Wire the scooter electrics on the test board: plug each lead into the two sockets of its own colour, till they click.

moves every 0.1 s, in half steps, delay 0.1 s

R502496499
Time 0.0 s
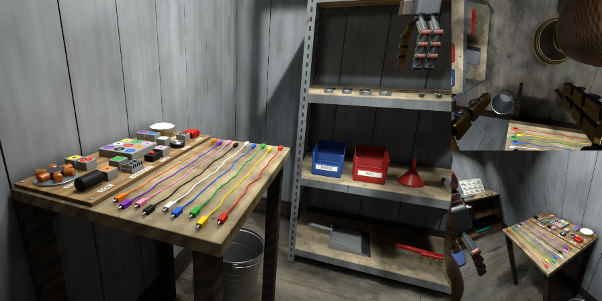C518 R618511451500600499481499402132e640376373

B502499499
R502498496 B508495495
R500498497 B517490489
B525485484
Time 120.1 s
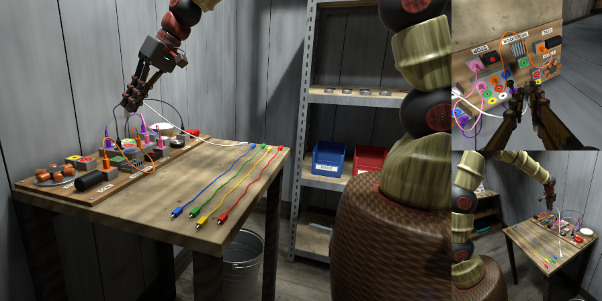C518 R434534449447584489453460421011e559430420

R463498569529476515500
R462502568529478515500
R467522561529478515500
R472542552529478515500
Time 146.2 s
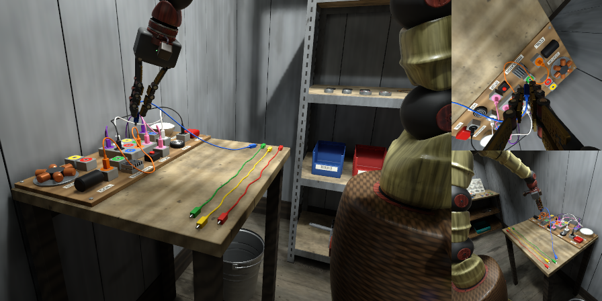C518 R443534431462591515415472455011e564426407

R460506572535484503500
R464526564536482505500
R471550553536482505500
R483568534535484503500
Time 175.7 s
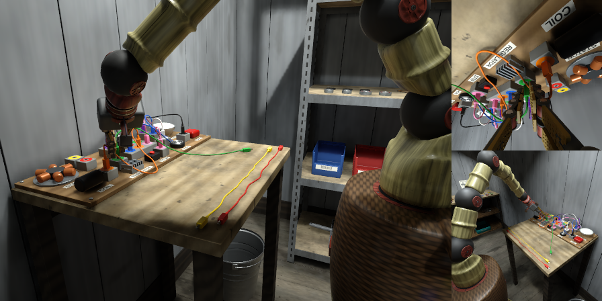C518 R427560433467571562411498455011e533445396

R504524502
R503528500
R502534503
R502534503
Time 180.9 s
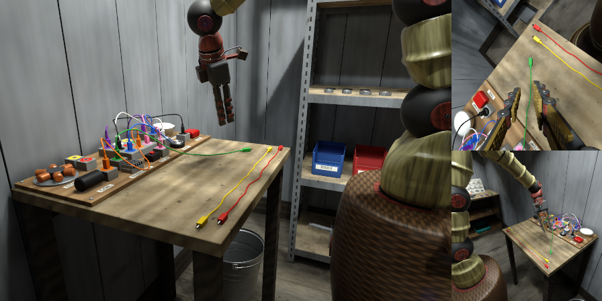C518 R497545466517590541540531414025e568424412

R558522523501474472500
R557520521499474470500
R556522523498472471500
R554522524499472473500
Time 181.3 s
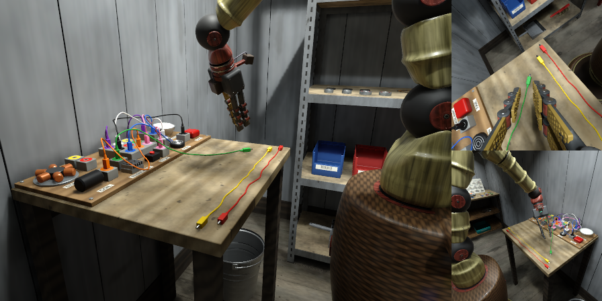C518 R508550470528586544561520423025e567425414

R558522523499474473500
R557522521498474471500
R557524521498472471500
R552528521501472472500
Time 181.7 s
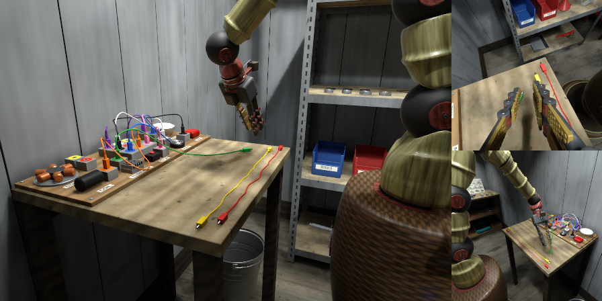C518 R521556475536579549579503439025e565426416

R549532518501474472500
R538534513498474471500
R529530511498474471500
R518522506500478477500
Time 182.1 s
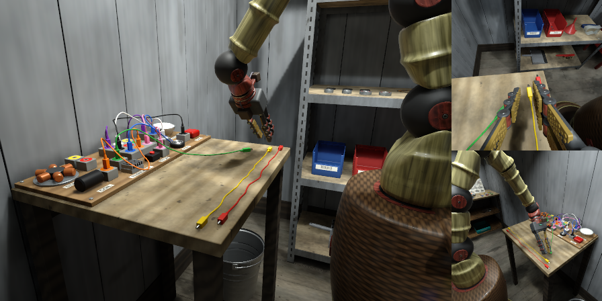C518 R528563478541573555587487453025e561428417

R511514501499482483500
R506504501
hold
R504496502500500500500
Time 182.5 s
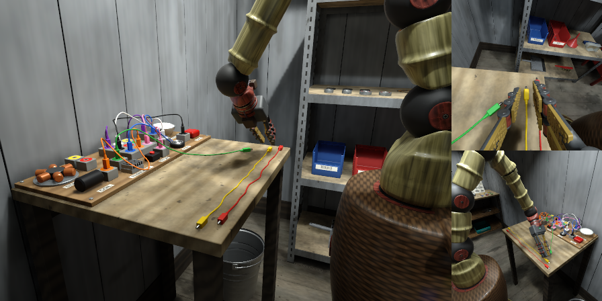C518 R530565479542569559590477462025e557431418

hold
R503500500500500500492
R504510499
R507520499500502500500
R507524499
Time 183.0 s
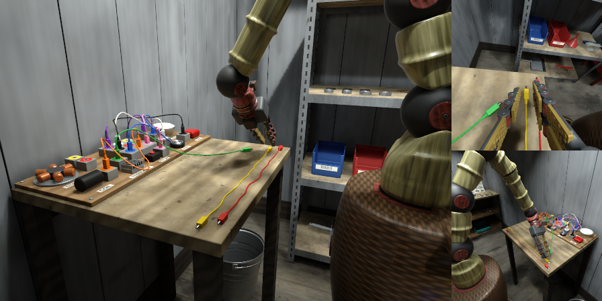C518 R530567479542569559590477462023e556431418

R506522501500502500493
R503516500
R501510502
R501504502
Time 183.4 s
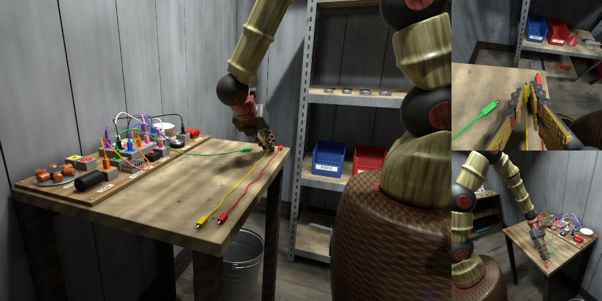C518 R531571479543569559589477461013e552434420

hold
R503500500498500501486
hold
hold
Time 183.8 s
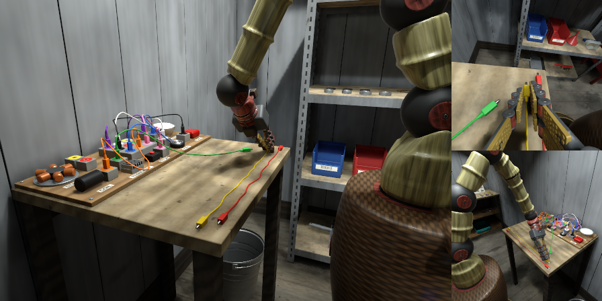C518 R531572479543569558589477461012e552434420

hold
hold
R501500502501500502500
hold
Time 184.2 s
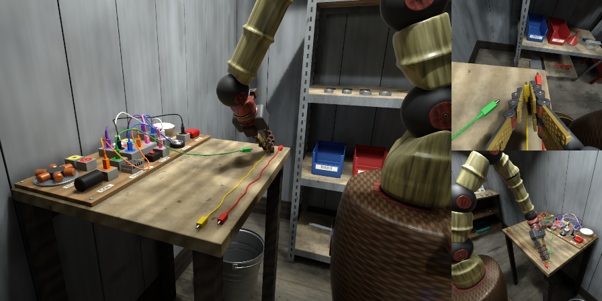C518 R531572479543569558589477461011e552434420

hold
hold
R497486502495502506500
R490468503488506514500
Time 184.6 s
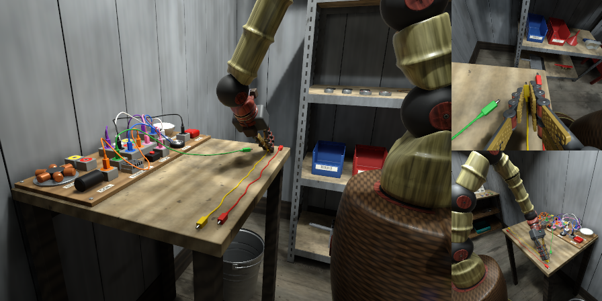C518 R531571479543570558589478461011e553434420

R474438505482512519500
R458418505480514523500
R437416506477516526500
R424426506477516526500
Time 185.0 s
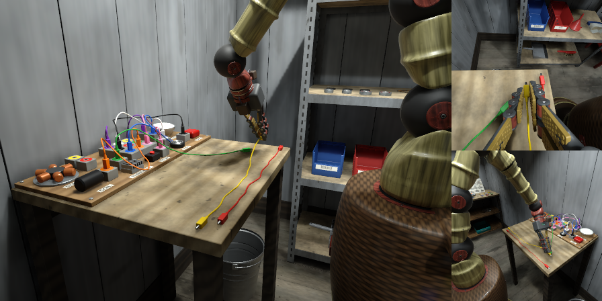C518 R522557479535583544588487455011e566426419

R414438506477516526500
R412442505477516526500
R414442504477516526500
R414442504478516527500
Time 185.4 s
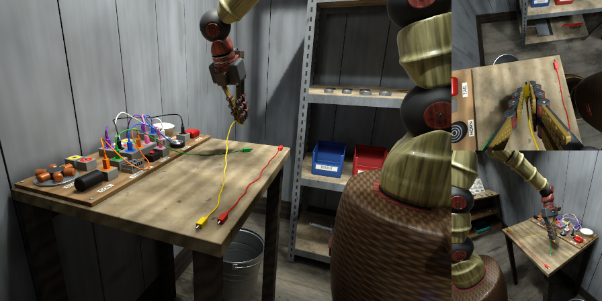C518 R506547480525593528585493447011e568425420

R412446505478516527500
R410452504478516527500
R407464504477514526500
R404476504478514527500
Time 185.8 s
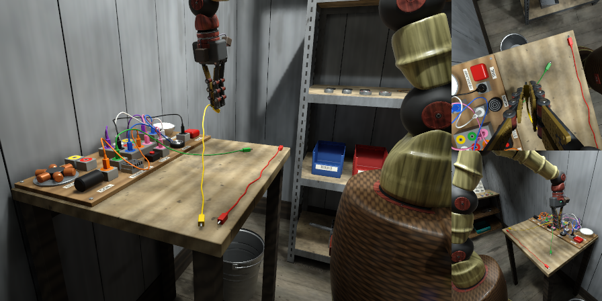C518 R487537481510599511579499439011e565427424

R401486503477516528500
R401492503477516528500
R400494505477516528500
R400494502478516527500
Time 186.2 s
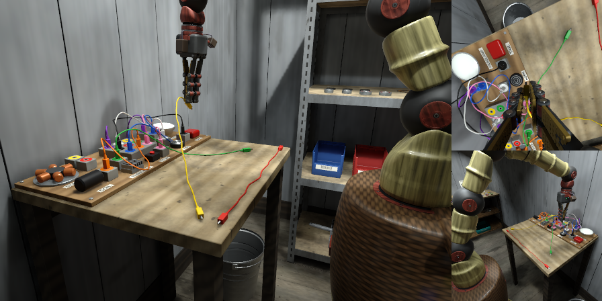C518 R467534482492600495572502430011e558432431

R399494500478516527500
R399496500477516528500
R400498502477518528500
R402502501477518528500
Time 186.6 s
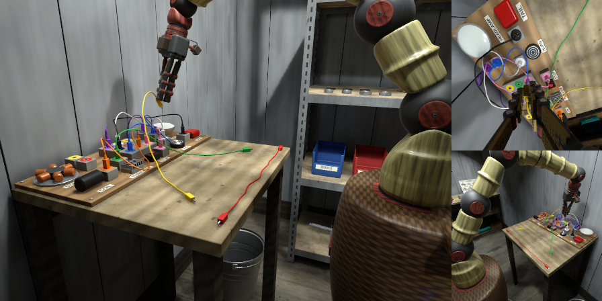C518 R443533483470593480562503421011e548440440

R403514499477516528500
R410534499477516528500
R436568499475516527500
R464592500477518526500
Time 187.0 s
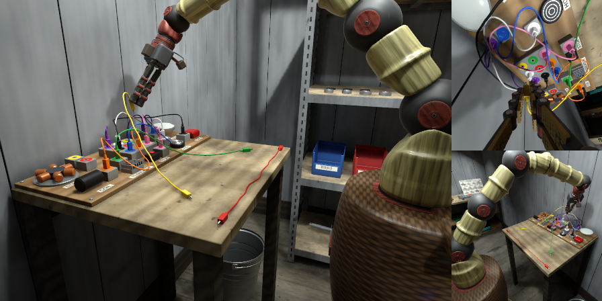C518 R426538483453583471553500415011e542447445

R487594500482516522500
R497576500486512518500
R500552497
R502534496497502502500
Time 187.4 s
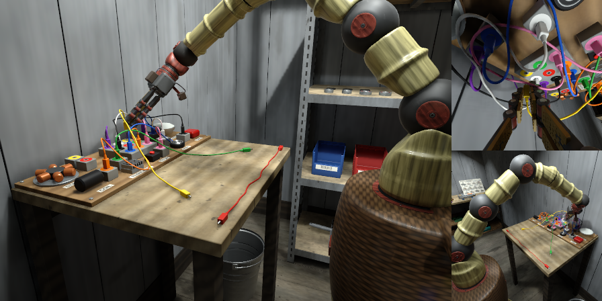C518 R422555483439572466546497411011e539454450

R502514496
hold
hold
hold
hold
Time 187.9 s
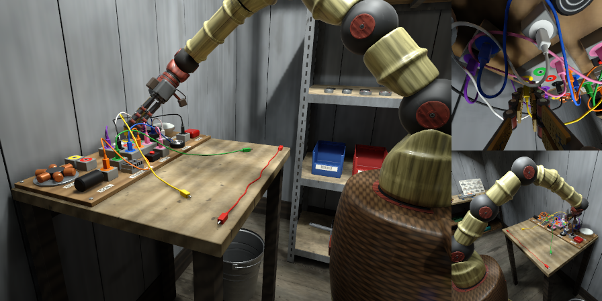C518 R422558483439571466545497411011e538456451

hold
R502498496
hold
hold
hold
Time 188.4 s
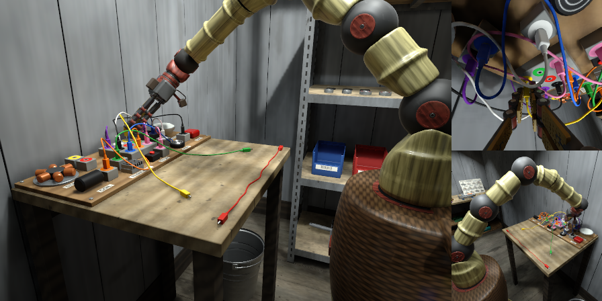C518 R422558482439571466545496411011e538456451

R504502499
R504508499
R504510499
R503508500
R502512499
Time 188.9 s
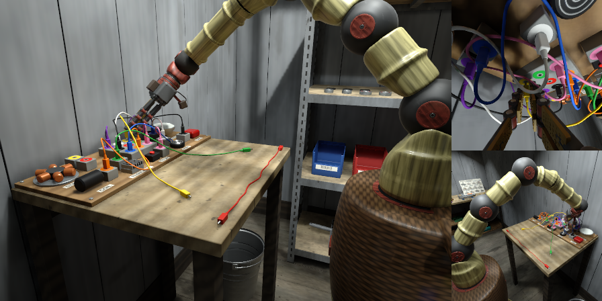C518 R422560483439571466545497411011e538456452

R503518498
R503524498
R503530498
R503536498
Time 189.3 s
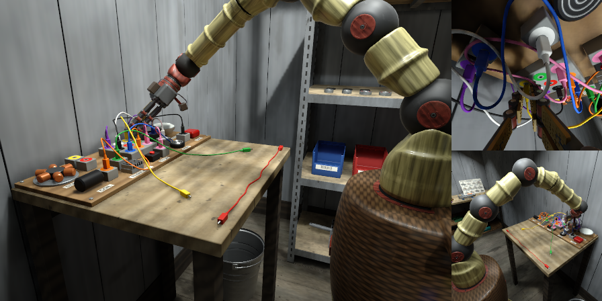C518 R422561483437570466545497411011e537457452

R503540498
R502536496
hold
hold
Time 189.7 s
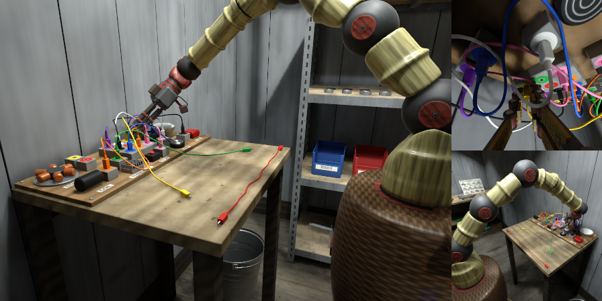C518 R422562483437569466546497411010e537459453

R502516496
R502500496
R504496495
R504496495
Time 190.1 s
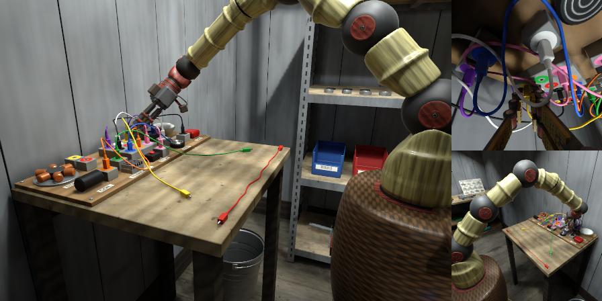C518 R422562483438571466545496411010e537458453

hold
hold
R505496496500500500511
hold
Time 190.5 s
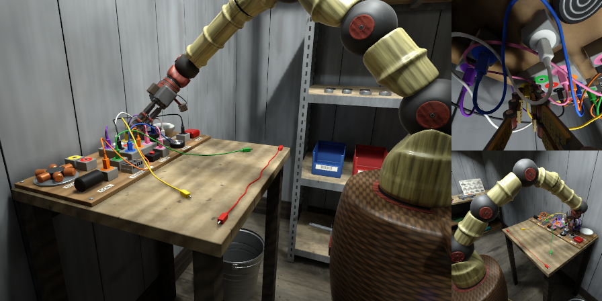C518 R422562483438571466545497411011e537457452

hold
hold
hold
hold
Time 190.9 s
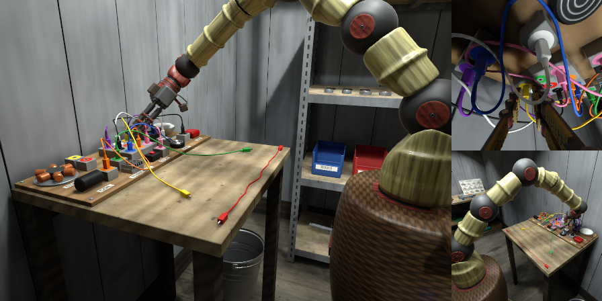C518 R423562483439571466545497411022e538457452

R503490500
R506478501
R506456501500500500503
R502434499
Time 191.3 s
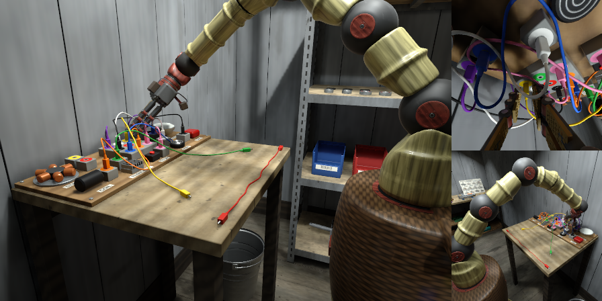C518 R423560483439571466545496411022e538456452

R492418493
R485416487
R490424477499502496500
R507434469497506490500
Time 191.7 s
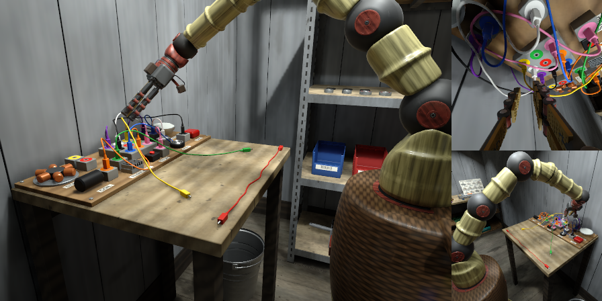C518 R421544481439572466545496411025e541451449

R526448455494510482500
R541470442492514473500
R548488435491516469500
R548496432490518467500
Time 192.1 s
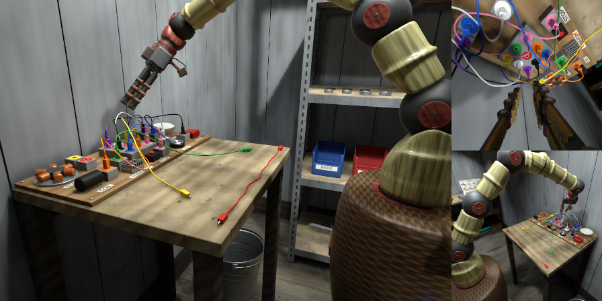C518 R427536472447578468536486408025e545444441

R548498432489518466500
R550500433489516466500
R548500435489516466500
R548500435489516466500
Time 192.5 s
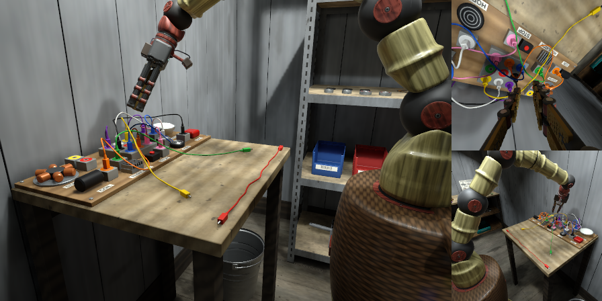C518 R436536458462587468519473406025e548438433

R548502435489518466500
R546510436489518466500
R545518437489516466500
R545524440490516467500
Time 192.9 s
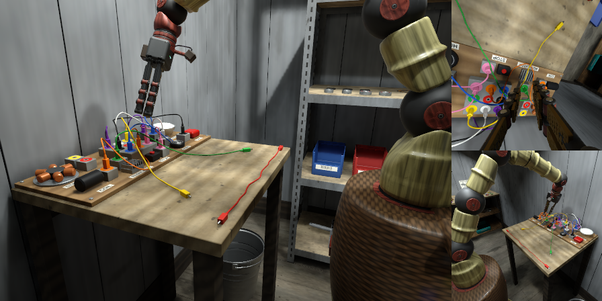C518 R446538443481592464497463407025e549436427

R543528441490516467500
R544530443489518466500
R544530443489518466500
R544532443489518466500
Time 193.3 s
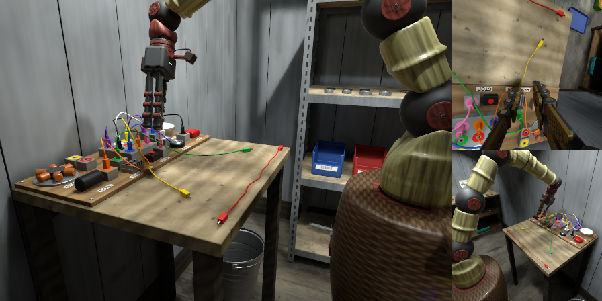C518 R454544433496592460479460411025e547437425

R541532442490516467500
R543532444490516467500
R543532444490518467500
R544532446487518467500
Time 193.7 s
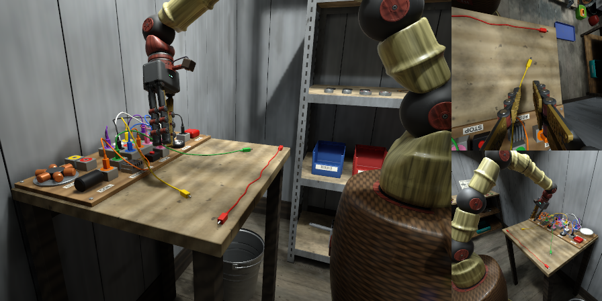C518 R462551420512588454459462417025e542439423

R541534445487518467500
R539538446490518467500
R536540455490518467500
R527538466490518467500
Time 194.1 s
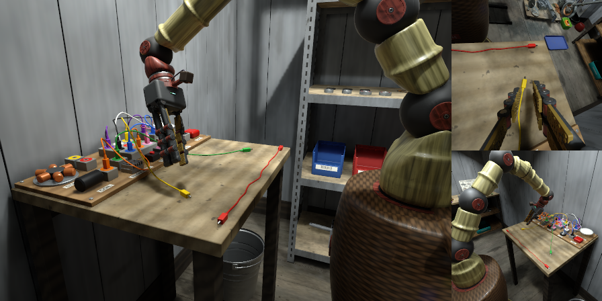C518 R470559409525580445440468427025e537444422

R518532481489516470500
R510522490492512476500
R506512495493508485500
hold
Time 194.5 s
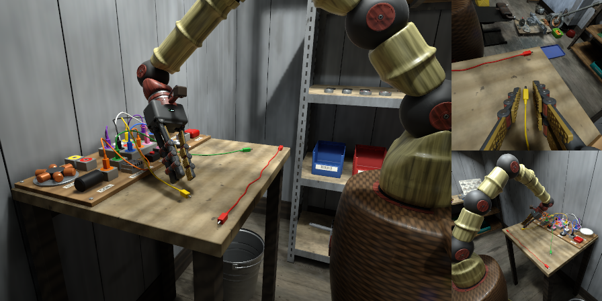C518 R473566405534570437427477435025e530451424

hold
hold
hold
hold
R502496503
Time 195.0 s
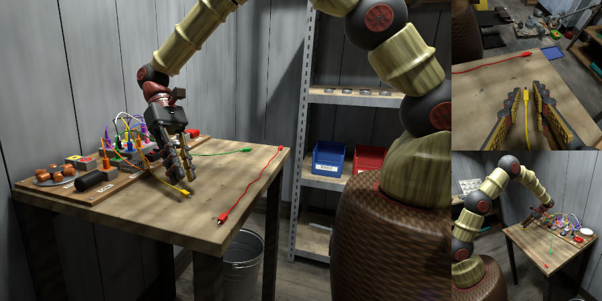C518 R473566405534569436426477436025e528452425

R502496503
R502496503
hold
hold
R500508500500502500492
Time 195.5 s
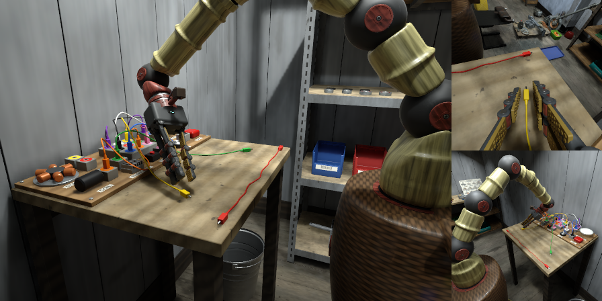C518 R473566405534569436427477436025e528452425

R499520498
R499524498
R500520500
R503514500
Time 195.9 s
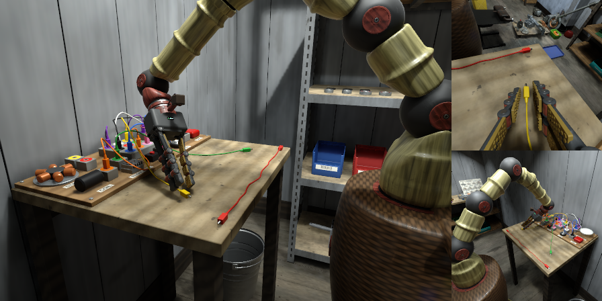C518 R472570405534569436426478437023e527454425

R503510500500500500494
R503504500
R502502503501500502486
hold
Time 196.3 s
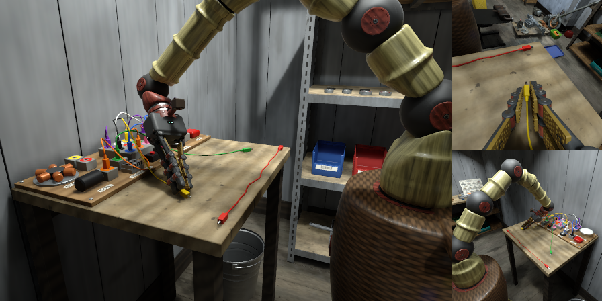C518 R472572405534569436426477437013e526456426

hold
hold
R504502502502500499500
R504502502
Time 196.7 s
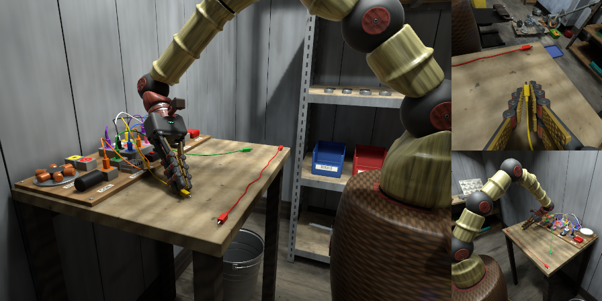C518 R472572405534569435426477437011e526456426

hold
hold
R501486502506500505500
R495468504513498513500
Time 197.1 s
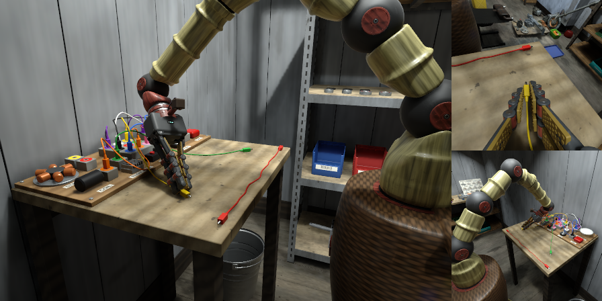C518 R472572405534569436426477437011e526456426

R478438504520496520500
R458416508522496526500
R435416510524496527500
R420430511524496527500
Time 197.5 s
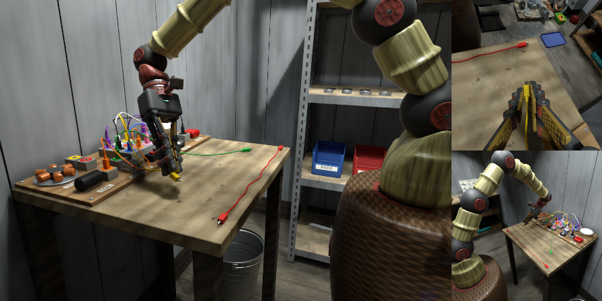C518 R466560406524581447431476432011e534446421

R412442510524496527500
R410446512524496527500
R410448512525496529500
R410452512525498529500
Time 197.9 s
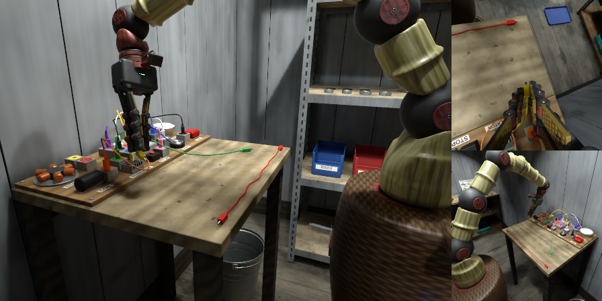C518 R447548408509592462438476426011e536443416

R407460511525498529500
R404468514524496527500
R400474515524496527500
R398478516525496529500
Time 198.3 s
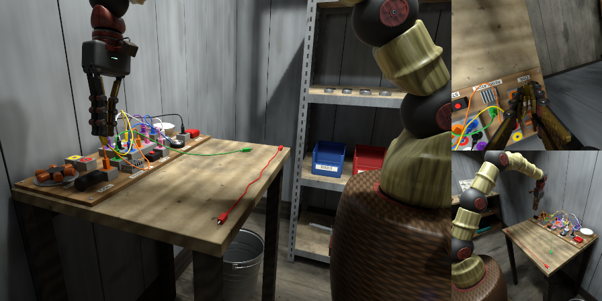C518 R427541411492597479444478420011e534443411

R401480516525496532500
R403480515525496532500
R402480518525498529500
R406482523525498529500
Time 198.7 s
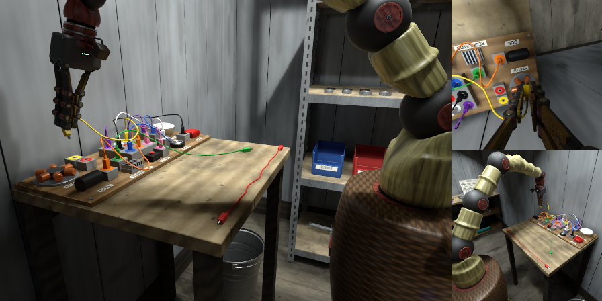C518 R406537414473596495451482415011e529448408

R429486545525496529500
R460488569526496530500
R503500589525496529500
R536516591525496529500
